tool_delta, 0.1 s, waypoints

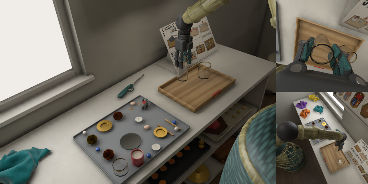R 187 719 1175, 0 100 -1, 75 1 66, 56. Base. Camera 876, -5 61 79, 100 8 0

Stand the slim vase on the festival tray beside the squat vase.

R498552524499500499494 B500500500
